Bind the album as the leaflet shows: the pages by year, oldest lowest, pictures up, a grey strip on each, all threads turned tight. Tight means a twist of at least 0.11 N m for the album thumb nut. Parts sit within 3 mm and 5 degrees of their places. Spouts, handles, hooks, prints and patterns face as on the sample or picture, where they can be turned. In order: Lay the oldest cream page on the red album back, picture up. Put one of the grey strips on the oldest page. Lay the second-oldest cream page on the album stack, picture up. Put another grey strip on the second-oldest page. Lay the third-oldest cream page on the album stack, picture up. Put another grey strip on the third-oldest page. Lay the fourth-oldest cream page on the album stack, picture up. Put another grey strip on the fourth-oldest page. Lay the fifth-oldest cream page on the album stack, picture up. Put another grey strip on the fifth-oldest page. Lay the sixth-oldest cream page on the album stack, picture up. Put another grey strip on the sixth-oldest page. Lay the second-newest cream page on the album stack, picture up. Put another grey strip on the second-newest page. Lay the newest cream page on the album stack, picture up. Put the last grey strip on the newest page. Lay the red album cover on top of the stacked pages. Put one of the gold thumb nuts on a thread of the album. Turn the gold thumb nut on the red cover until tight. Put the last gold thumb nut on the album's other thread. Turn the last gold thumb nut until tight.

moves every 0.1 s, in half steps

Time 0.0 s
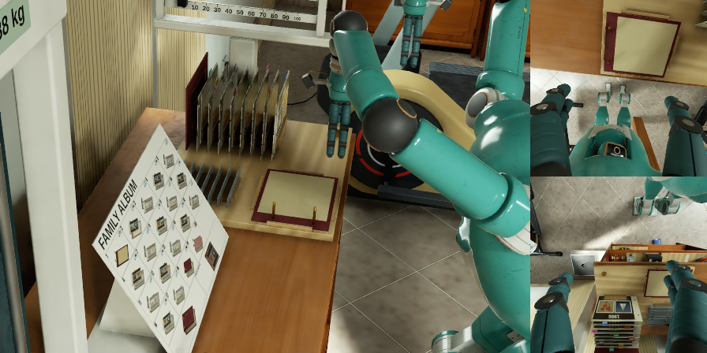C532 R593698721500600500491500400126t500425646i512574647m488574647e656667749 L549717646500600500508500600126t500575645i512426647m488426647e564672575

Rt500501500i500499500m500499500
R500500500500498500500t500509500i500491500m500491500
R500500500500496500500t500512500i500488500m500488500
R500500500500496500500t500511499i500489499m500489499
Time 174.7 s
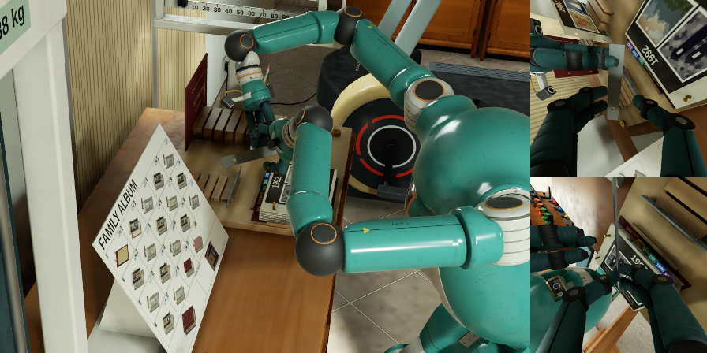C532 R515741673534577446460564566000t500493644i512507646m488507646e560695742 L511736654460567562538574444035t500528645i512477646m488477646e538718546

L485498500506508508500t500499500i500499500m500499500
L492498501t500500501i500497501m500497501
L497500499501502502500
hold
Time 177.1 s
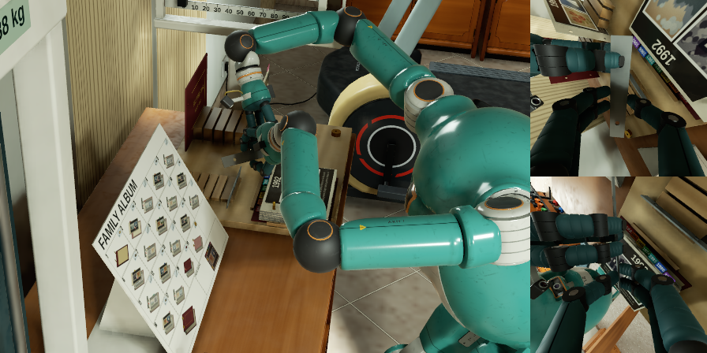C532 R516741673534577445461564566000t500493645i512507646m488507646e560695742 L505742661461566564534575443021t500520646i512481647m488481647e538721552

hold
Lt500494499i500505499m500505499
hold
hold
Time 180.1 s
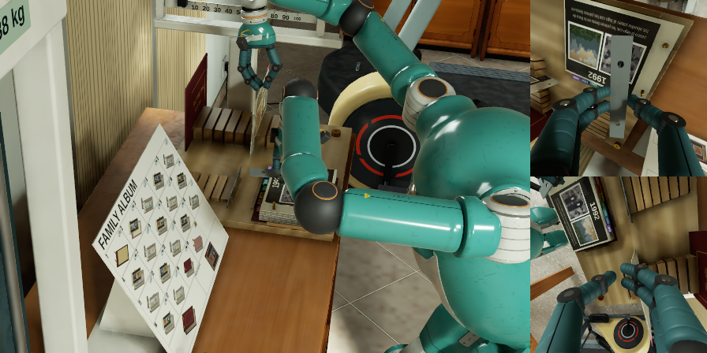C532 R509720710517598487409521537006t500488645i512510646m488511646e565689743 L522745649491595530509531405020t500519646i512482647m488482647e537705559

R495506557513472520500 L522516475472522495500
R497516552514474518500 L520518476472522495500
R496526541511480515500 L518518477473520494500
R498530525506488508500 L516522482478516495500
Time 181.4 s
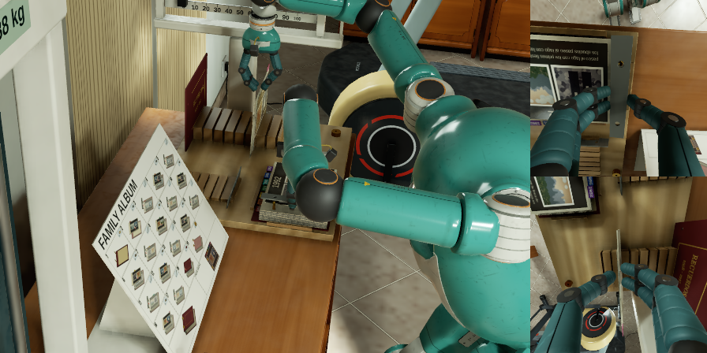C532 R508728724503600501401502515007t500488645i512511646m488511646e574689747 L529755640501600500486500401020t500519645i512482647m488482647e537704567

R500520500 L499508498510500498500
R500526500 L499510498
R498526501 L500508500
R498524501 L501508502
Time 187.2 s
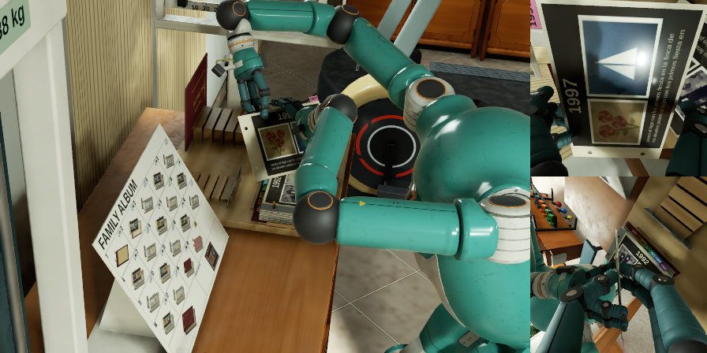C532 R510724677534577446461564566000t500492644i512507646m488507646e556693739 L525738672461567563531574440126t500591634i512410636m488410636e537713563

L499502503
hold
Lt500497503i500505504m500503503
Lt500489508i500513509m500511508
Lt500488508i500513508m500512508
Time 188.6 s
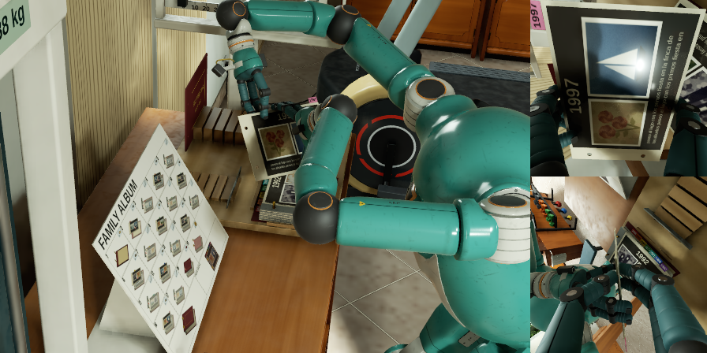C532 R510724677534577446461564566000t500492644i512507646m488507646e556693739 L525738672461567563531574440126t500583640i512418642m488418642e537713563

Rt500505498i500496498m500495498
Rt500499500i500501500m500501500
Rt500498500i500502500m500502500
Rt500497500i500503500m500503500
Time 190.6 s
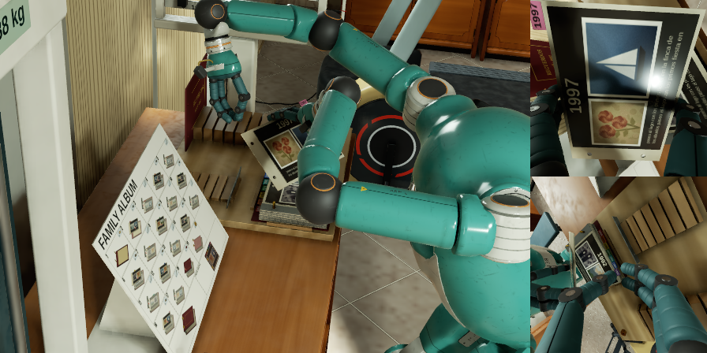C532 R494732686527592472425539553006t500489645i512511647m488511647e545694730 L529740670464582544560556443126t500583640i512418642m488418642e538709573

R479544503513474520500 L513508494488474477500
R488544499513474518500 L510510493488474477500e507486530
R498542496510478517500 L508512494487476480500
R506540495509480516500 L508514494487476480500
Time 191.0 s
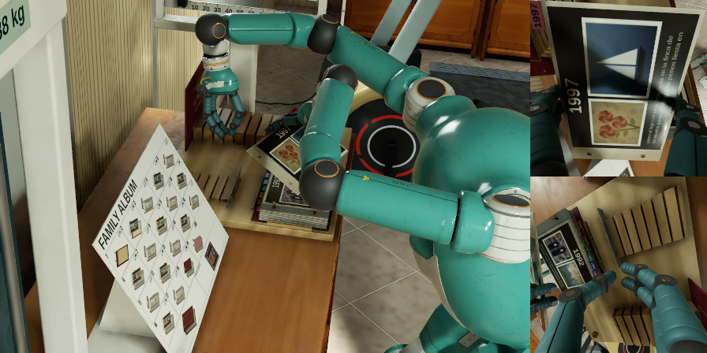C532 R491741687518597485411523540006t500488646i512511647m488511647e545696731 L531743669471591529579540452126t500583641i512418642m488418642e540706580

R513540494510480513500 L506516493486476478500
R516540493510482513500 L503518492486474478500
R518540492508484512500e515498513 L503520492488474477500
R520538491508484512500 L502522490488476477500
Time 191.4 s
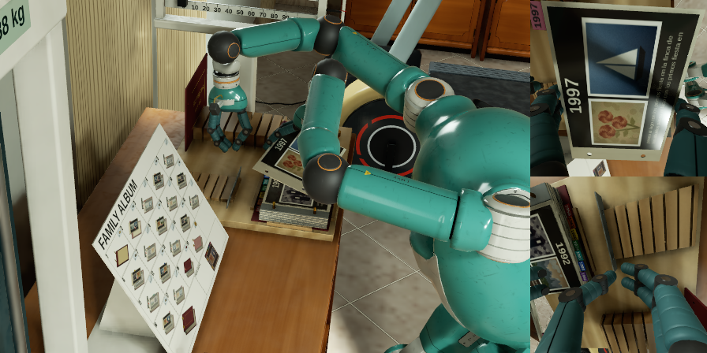C532 R494750686511599494405512528006t500488646i512511647m488511647e547697733 L532747667483597515592521466126t500583641i512418642m488418642e541707585

R522538490509484511500 L500522491487476480500
R520538491509484509500 L499524492487476480500
R515528493506488508500 L499526494490482483500
R512520497502492505500 L499530494492486486500
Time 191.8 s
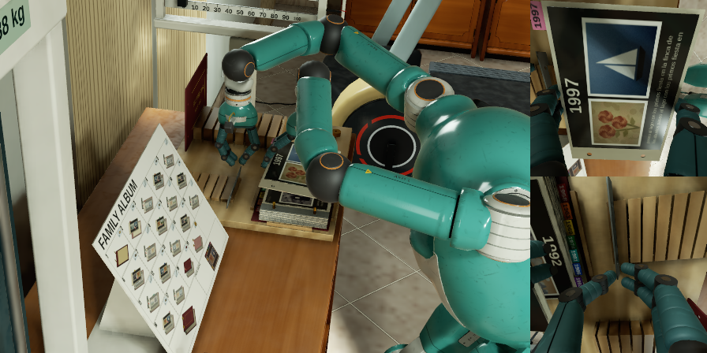C532 R498758684503600501402503517006t500488646i512511647m488511647e549698735 L533752665497600504598504481126t500583641i512418642m488418642e543709590

R506510499502496504500 L500530496495492494500
R502504499 L502524499
L500514500
hold
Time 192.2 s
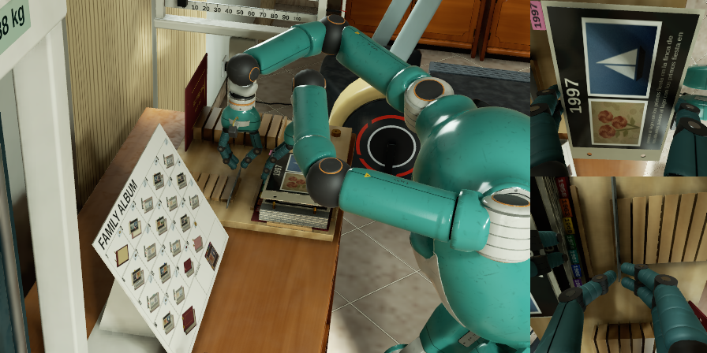C532 R499759684502600501401501515006t500488646i512511647m488511647e550698736 L533757664500600502599501485126t500583641i512418642m488418642e543712590

hold
L500500500
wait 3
R499512498 L500502500502498499500
R499526498500498500500 L500506500
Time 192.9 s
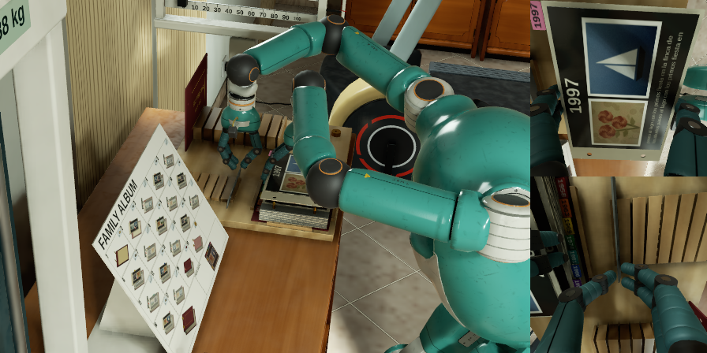C532 R499759684502600501401501516006t500488646i512511647m488511647e550699736 L533757664500600502599501485126t500583641i512418642m488418642e543712590

R499530498 L500510500
R499526498 L500512500
R499516498 L500510500
Rt500504500i500495500m500496500 L500508500502500499500
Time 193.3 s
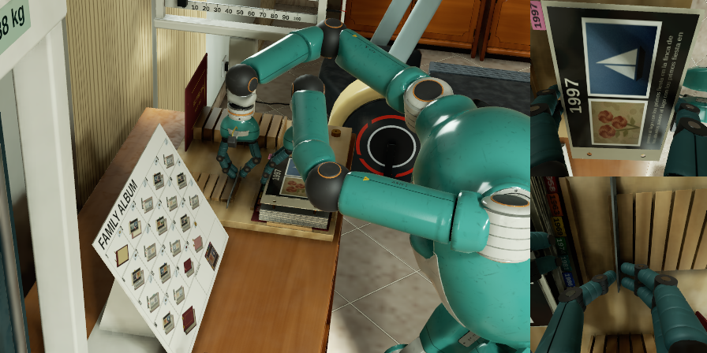C532 R499765683502600501401502515006t500488646i512511647m488511647e549701735 L533760664500600503599501485126t500583641i512418642m488418642e543714590

Rt500505500m500495500 L501508502
Rt500505500i500494500m500495500 L500510500
Rt500504498i500497498m500497498 L500510500
Rt500512493i500490495m500491495 L500508500
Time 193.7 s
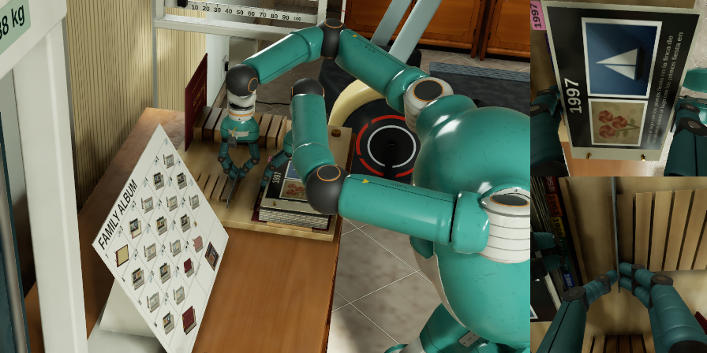C532 R498765683502600501401501515000t500491646i512508647m488508647e549701735 L533762664500600504599500485126t500583641i512418642m488418642e543715589

Rt500520488i500484491m500485492
Rt500521487i500483491m500483491
Rt500520488i500483491m500483492 L500500500
hold
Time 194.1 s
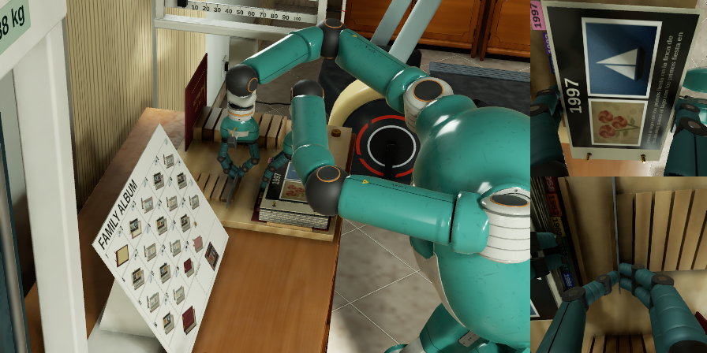C532 R498766683502600501401501515000t500493644i512507646m488507646e549701735 L533763664500600504599500485126t500583641i512418642m488418642e543716589

hold
Lt500493503i500507503m500505502
L502498499t500499500i500500501m500500501
L502496499500502500500t500501499i500498499m500498499
L500492500t500502498i500498498m500498498
L500478500t500503498i500497497m500497497
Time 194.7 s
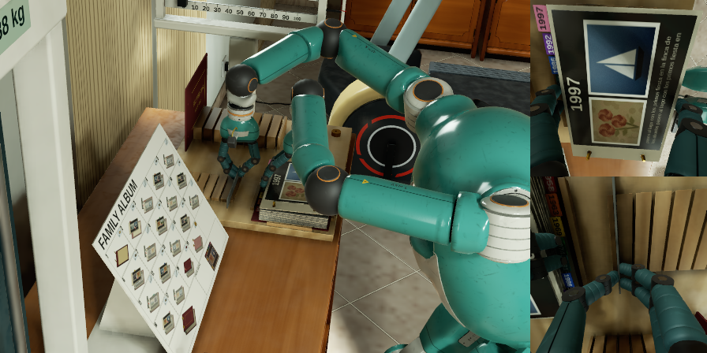C532 R498766683502600501401501515000t500493644i512507646m488507646e549701735 L533762664500600504599500484126t500584639i512417641m488417641e543715589

R502496499 L500462500t500499502i500507504m500505503
R502482499 L500448496502502504500t500492506i500512506m500510506
R502464499499500498500 L500442491503506507500t500489507i500512506
R504446498498502496500 L500454485508512512500t500487505i500511503m500511504
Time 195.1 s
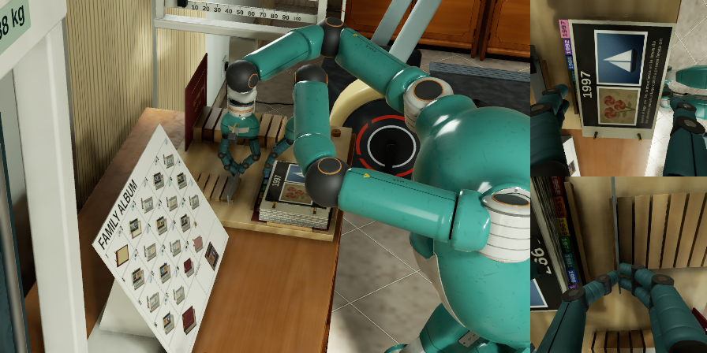C532 R499762683502600501401502515000t500494644i512507646m488507646e549700735 L533752663498600505598503483126t500579643i512425645m488423645e542710588

R504438498498508495500 L497470479510518517500t500490502i500511501m500510502e485482456
R509452496493516490500 L495478478511520519500i500513501m500512501
R514470492490522483500 L495480478513520518500t500497500i500512500m500512500
R517482490487526482500 L495482480513520518500t500495500i500511500m500511500
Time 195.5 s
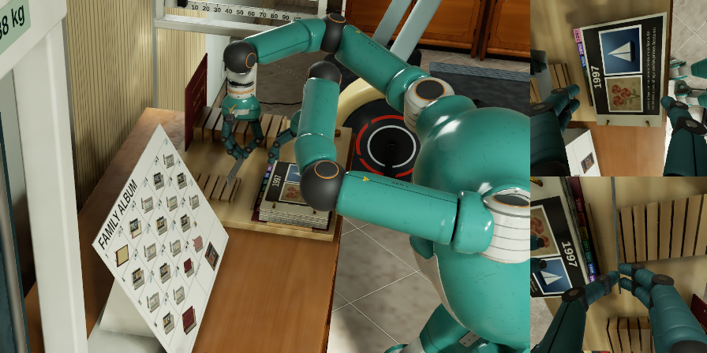C532 R501751682510599496404510525000t500494644i512507646m488507646e549697735 L532746659485598514593518470113t500569646i512440647m488438647e539708579

R517486490487528482500e502492499 L495482478511520519500t500490500i500511500m500511500
R517486490487528480500 L493482479511520519500t500490500i500511500m500511500
R517486490487526480500 L490484483513520518500t500491500i500511500m500511500
R517488490487526480500 L485486487513520518500t500492500i500511500m500511500
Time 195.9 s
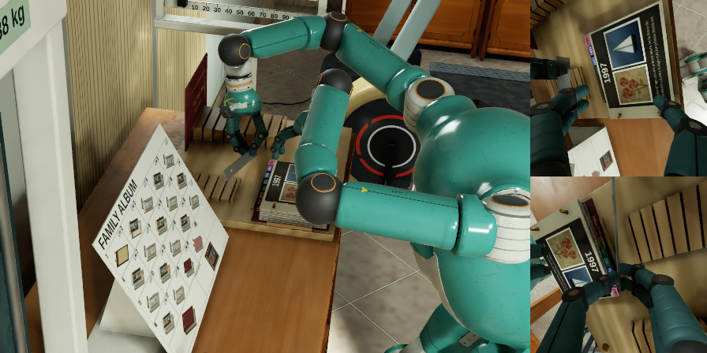C532 R505748679521596483413527542000t500494644i512507646m488507646e550696736 L530742655474593526584535458089t500558646i512453647m488451647e537708569

R517488490487528480500 L482486488511520519500t500491500i500512500m500512500
R520488491487528482500 L480488489511520519500t500491500i500512500m500512500
R520488491487526482500 L477488493511518519500t500490500i500512500m500512500
R518488492487526480500 L473490494511520519500t500490500i500511500m500512500
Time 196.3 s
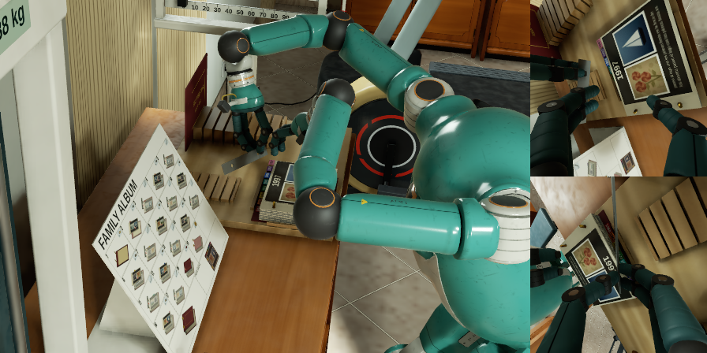C532 R509745677529590469429543556000t500494644i512507646m488507646e553696738 L525739653466586538571550450064t500547646i512467647m488465647e537710560

R518488492487526480500 L472492497511520519500t500490500i500506500m500506500
R518488492487528482500 L469494499513520518500t500489500i500505500m500506500
R519488489487526482500 L465494500513520518500t500488500m500504500
R516488491488522483500 L463494501511520519500i500501500m500501500
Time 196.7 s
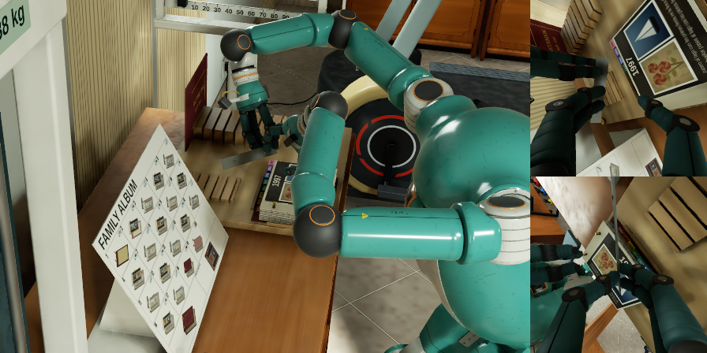C532 R513743674534582454448557564000t500494644i512507646m488507646e557696740 L518737653461577551554564445043t500534646i512474647m488473647e537714552

R513492494492518486500 L463496501511518519500t500494499i500505499m500506499
R509494496493514490500 L466496502512518517500t500496500i500500499m500501500
R507496497495508494500t500519489i500482491m500483491 L470496500509516516500t500495499i500503499m500504499
R504498498498504496500 L477496502508512512500t500498500i500498500m500499500
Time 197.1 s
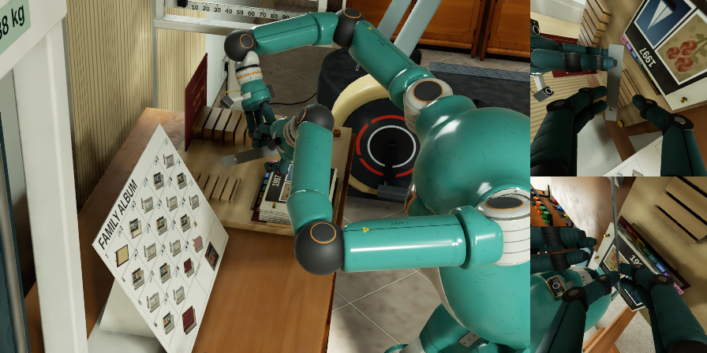C532 R516741673534577446460564565000t500494644i512507646m488507646e560696742 L511736654460568562538574444034t500527646i512477646m488476646e538718546

L485498500506508508500t500499500
hold
L498500501501502502500
hold
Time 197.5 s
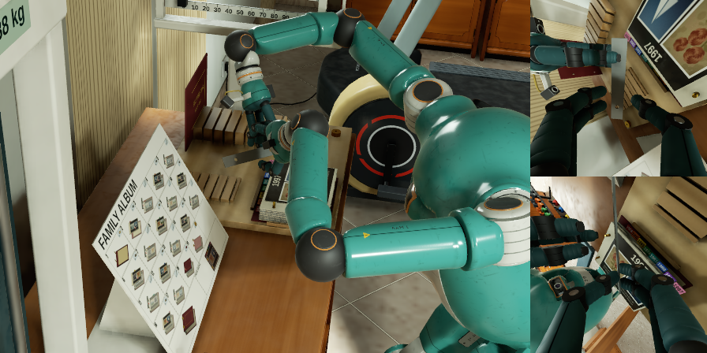C532 R516741673535576446461565566000t500493644i512507646m488507646e560696742 L509736654460564565533577445034t500526645i512475646m488476646e538720545

hold
hold
L495506509496500495500
L493512518490500493500
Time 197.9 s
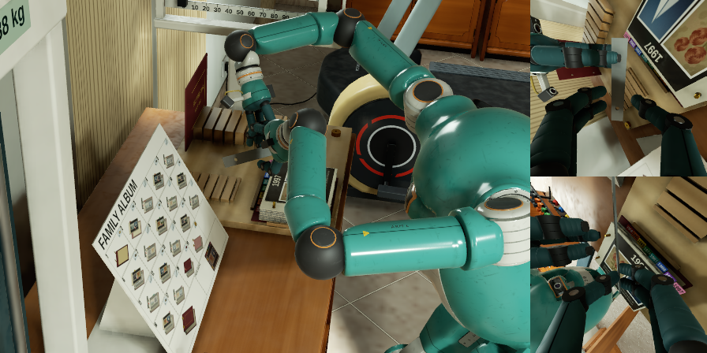C532 R516741673535576446461564566000t500493644i512507646m488507646e560696742 L508737655461566564534575443034t500526646i512475646m488475646e538719546

L490518526490498491500
L489520529490498493500
L490520522e498492525
L491516515
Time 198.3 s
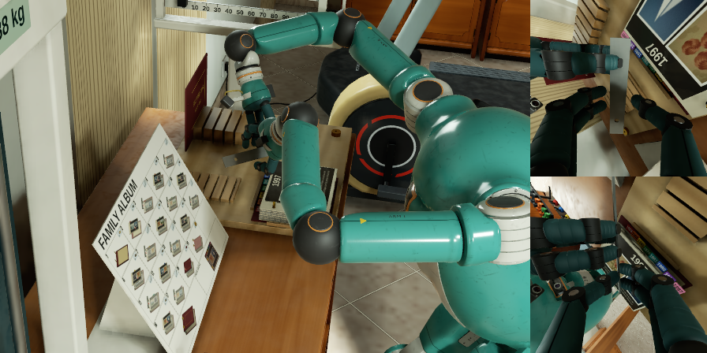C532 R516741673535576446461564566000t500493644i512507646m488507646e560696742 L506741660463571560537570439034t500526646i512475646m488475646e537717553

L494508507
hold
hold
Lt500496500i500503500m500504500
Lt500495500i500504500
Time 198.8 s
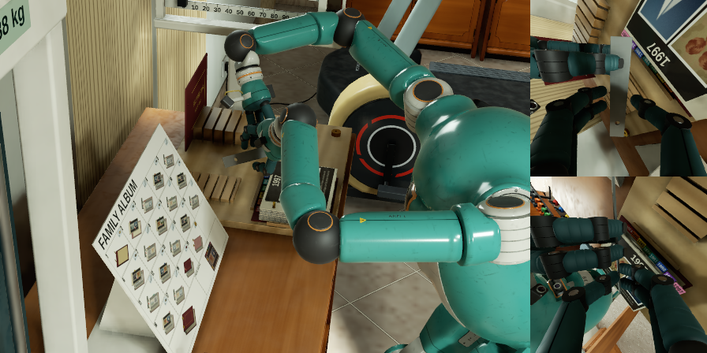C532 R516741673535576446461564566000t500493644i512507646m488507646e560696742 L506742661463571560537570439031t500524646i512476646m488477646e537718554

Lt500495500i500504500m500505500
Lt500495500i500504500m500505500
Lt500495500i500504500m500505500
Li500504500
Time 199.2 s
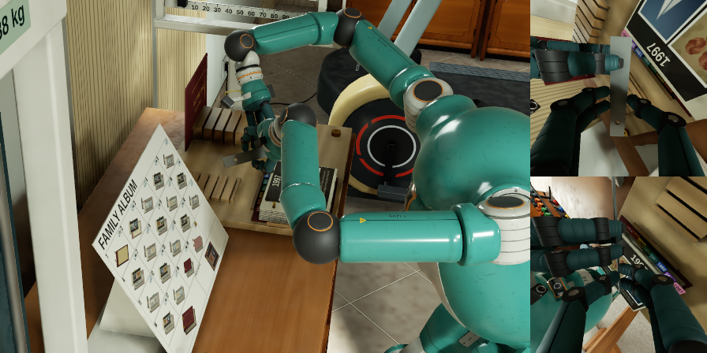C532 R516741673535576446461564566000t500493644i512507646m488507646e560696742 L506742661463571560537570439022t500520646i512481646m488481647e537718554

Lt500498499i500501500m500501499
Lt500495498i500502499m500503499
Lt500494498i500503499m500504499
Lt500494498m500505499
hold
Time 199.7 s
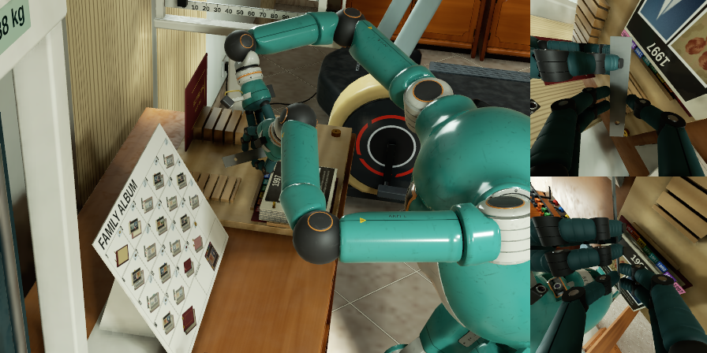C532 R516741673535576446461564566000t500493644i512507646m488507646e560696742 L506742661463571560537570439021t500519645i512481646m488481647e537718554

Li500504499
hold
Rt500514493i500486493m500487494
Rt500505498i500495498m500495498
Rt500499500i500501500m500501500
Rt500498500i500502500m500502500
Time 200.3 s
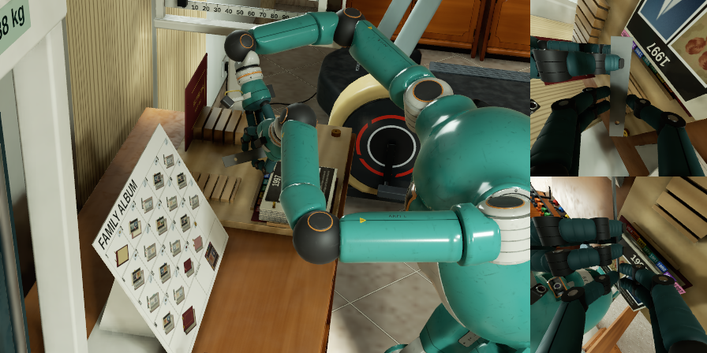C532 R516741673535576446461564566000t500492645i512508647m488508646e560696742 L506742661463571560537570439020t500519645i512481646m488481647e537718554

Rt500497500i500503500m500503500
Rt500497500i500504500m500504500
Rt500497500
Rt500497500i500503500
Rt500497500m500502500
hold
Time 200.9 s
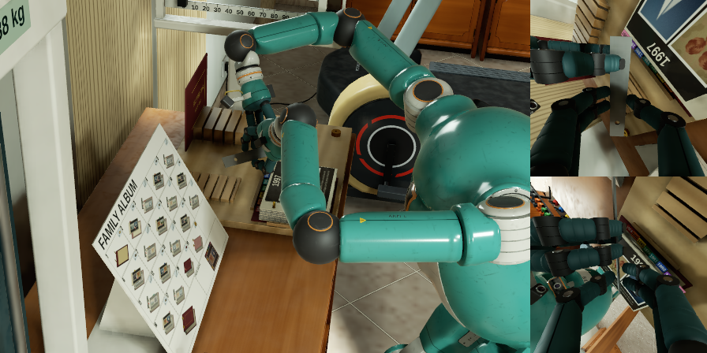C532 R516741673535576446461564566010t500486645i512513646m488513646e560696742 L506742661463571560537570439020t500519645i512481646m488481647e537718554

R498498501i500501500
R492486512
R485474524501498502500 L500500500499502498500
R472466536506492508500 L505500498495504498500
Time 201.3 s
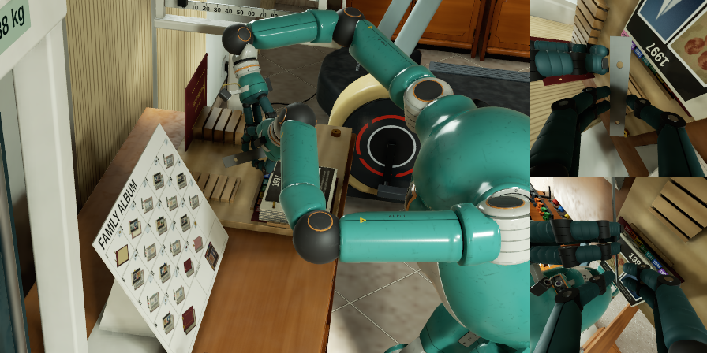C532 R513737676534577447459563566011t500486645i512514646m488514646e559695742 L506742661464572560537570439020t500519645i512481646m488481647e537718554

R461460541509484516500 L512500492490508498500
R455458546513478520500 L518500487486514498500
R450460551515476524500t500499500 L523500483481518497500
R449460551515476524500t500500501 L529502481476520495500
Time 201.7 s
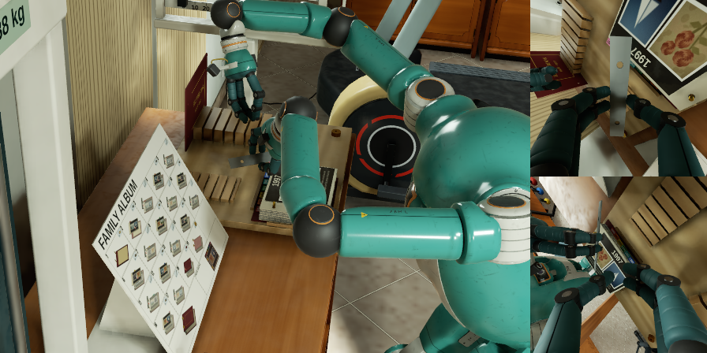C532 R504729686530585458442552563011t500485645i512514646m488514646e554694738 L510742658470578555532563429020t500519645i512481646m488481647e537714554

R450460551517476523500 L532502479473522494500
R450462551517474523500e474482472 L532502479472522495500
R451468552515474524500e480480476 L532504479472522495500
R452476554515474524500 L530506478473524494500
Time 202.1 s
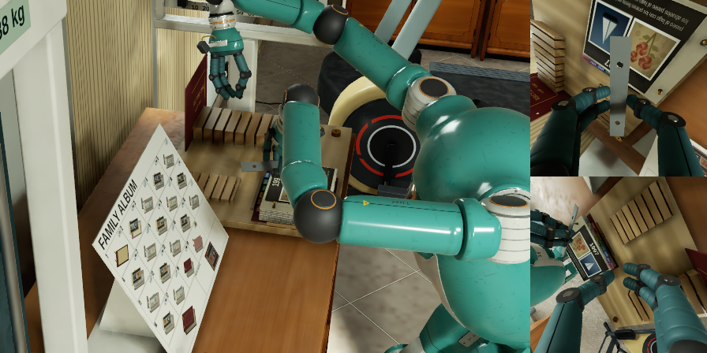C532 R492721699520594474422531554011t500486646i512514646m488514646e549691732 L518743653483590541519543412020t500519645i512481646m488481647e537708557

R452484554518474525500 L527506477473522494500
R452492554518474525500 L525510478472522495500
R453498556517476523500 L524512476472522495500
R453500556517476523500 L522514477473522494500
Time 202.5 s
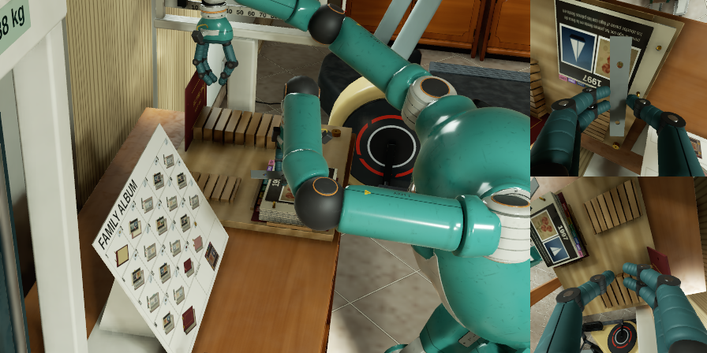C532 R482719712507599489409511540011t500486646i512514646m488514646e546689729 L523745647492597523505524403020t500519645i512481646m488481647e537704561

R453500556517474523500 L520516476473522494500
R454500558517474523500 L517518475473522494500
R455500555517476523500 L516518477476522495500
R459506551514478522500 L514524483479518498500
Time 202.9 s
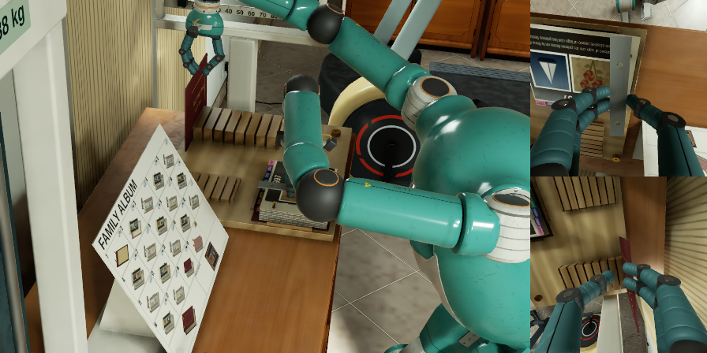C532 R472719724492600501403492522011t500486646i512514646m488514646e545689728 L527749642498600506489506401020t500519645i512481646m488481647e537703565

R468514541512482517500 L511530486484512498500
R480522524507488510500 L507528492492506497500
R491524509 L503524497497502499500
R498516501 L499514498
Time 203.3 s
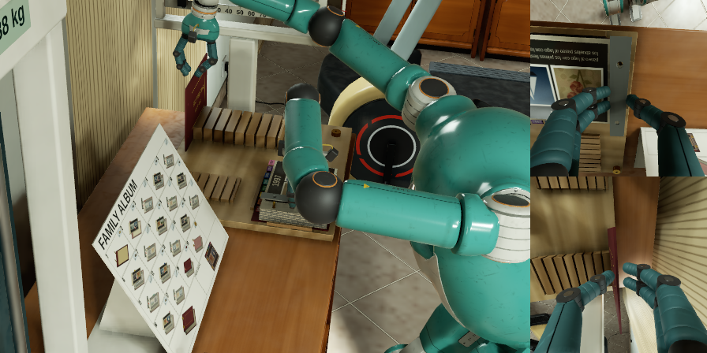C532 R468724729486599504402485514011t500486646i512514646m488514646e546691730 L529755640499600500485500401020t500519645i512481646m488481647e537705566

R500506500
hold
hold
hold
R500514500 L501504502
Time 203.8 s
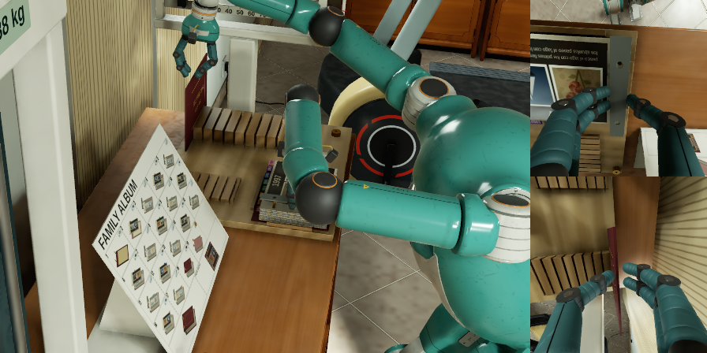C532 R468724729485599504402485514011t500486646i512514646m488514646e546691730 L528755640499600500485500401020t500519645i512481646m488481647e537705566

R502528499501500502500e510502513 L503510501500502500500
R500530500 L502510499
R500524500 L500508500
R500516500 L500510500
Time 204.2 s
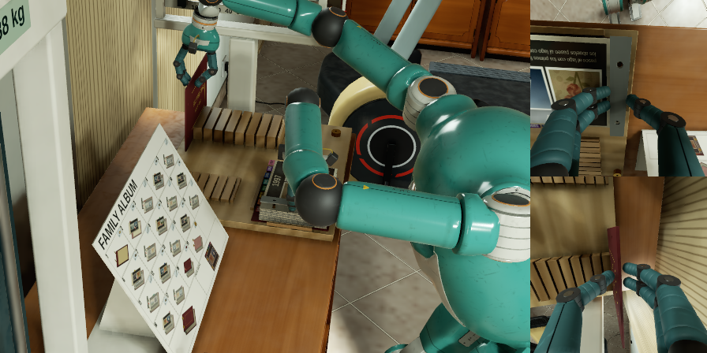C532 R468730729485599504402484514011t500486646i512514646m488514646e548692733 L529757640499600500484500401020t500519645i512481646m488481647e537706566

Rt500505499i500496500m500497500 L500508500
Rt500506499i500495500m500496500 L500506500
Rt500505500m500496500 L500506500
Rt500504500i500495500m500496500
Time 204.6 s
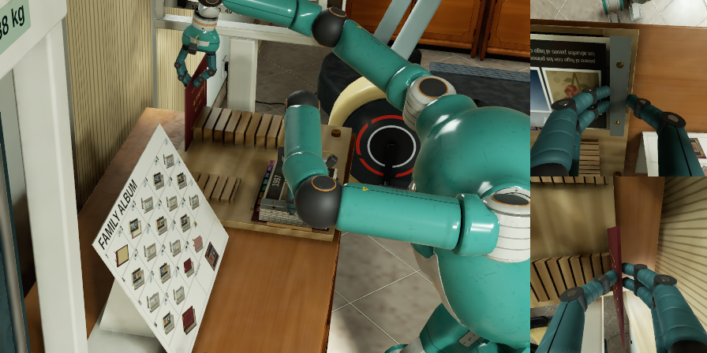C532 R468730729485599504402484514003t500490645i512510647m488511646e548693733 L529758640499600500484500401020t500519645i512481646m488481647e537707566

Rt500499500i500495500m500496500 L500502500t500495499m500506498
Rt500501500i500499500m500499500
R500502500t500510495i500494496m500494497
Rt500519490i500488493m500489494
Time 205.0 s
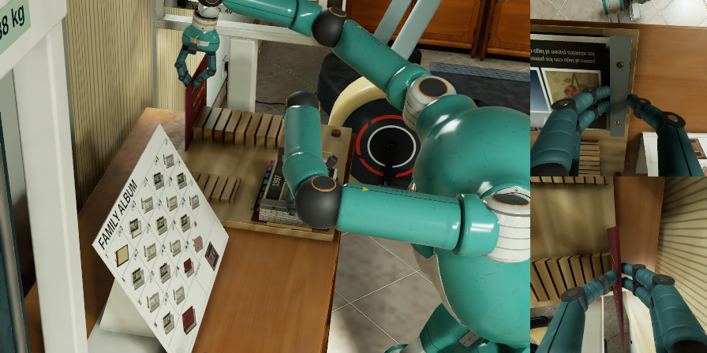C532 R468731729485599504402484514000t500492645i512508646m488509646e548693733 L529758640499600500484500401020t500519646i512481646m488482646e537707566

Rt500523487i500483491m500484492
hold
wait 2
Rt500520489 L500500500500502500500
Lt500496498i500502499m500503499
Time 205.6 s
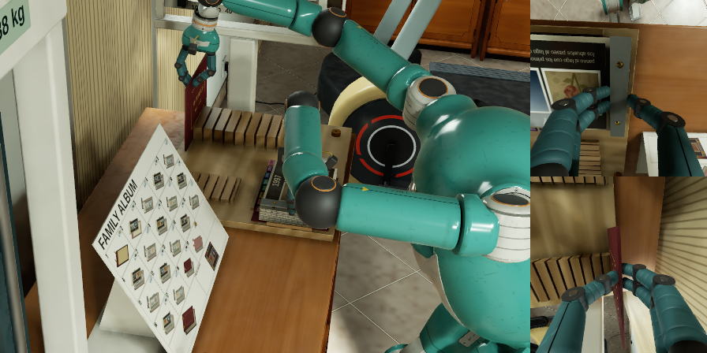C532 R468731729485599504402484514000t500493644i512508646m488508646e548693733 L529758640499600500484500401020t500519646i512481646m488482646e537707566

Lt500499500i500501500m500501500
L500498500t500501500i500499500m500499500
Lt500502500i500498500m500498500
L500494500t500500499i500499500m500499500
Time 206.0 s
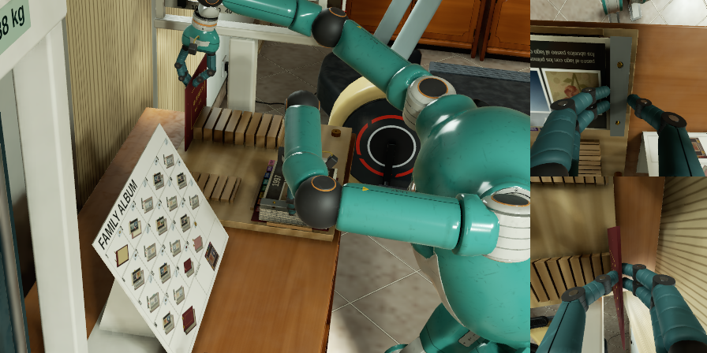C532 R468731729485599504402484514000t500493644i512508646m488508646e548693733 L529758640499600500483500401023t500521646i512480646m488481647e537707566

L500478500t500501500i500498500m500499500
R500496500 L501462502503498501500t500507500i500494500m500494500
R503482501 L503456507509494500500t500515500i500485500m500485500
R505464498 L503458512516490502500t500521500i500478500m500478500e500480485
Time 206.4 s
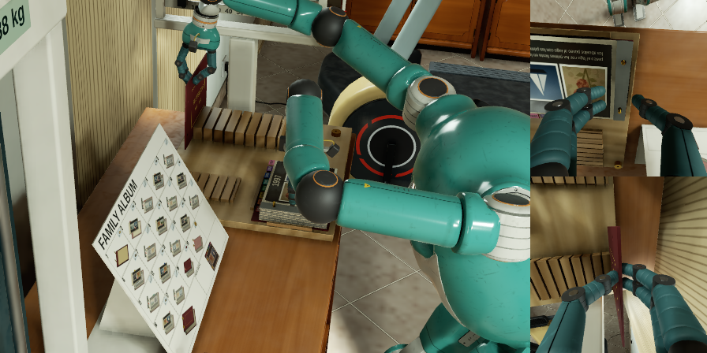C532 R468729729485599504402484514000t500493644i512508646m488508646e548692733 L529751641499600503486503401036t500527646i512474647m488475647e537704565

R509450491 L505466515520488504500t500525500i500474500m500474500
R513442485 L507472516521486504500t500526500i500472500m500473500
R523438468501504497500 L506476517521486504500t500528499i500476500m500473499
R533444450499508492500 L506478517521486504500t500525499i500473498m500476499
